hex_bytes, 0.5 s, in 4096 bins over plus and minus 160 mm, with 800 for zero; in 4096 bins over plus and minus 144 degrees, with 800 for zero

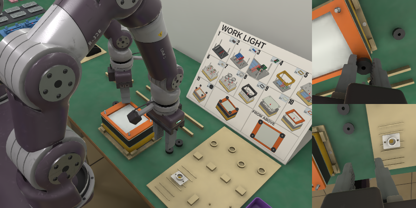R 21 622 539, 0 100 1, 66 0 -75, 35. L -103 639 741, 1 100 0, -14 0 99, 24. Base. Camera 1543, 0 67 74, 100 0 0

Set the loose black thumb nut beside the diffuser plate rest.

800800800800800800A1E844A2D723802802AE5D57800800800
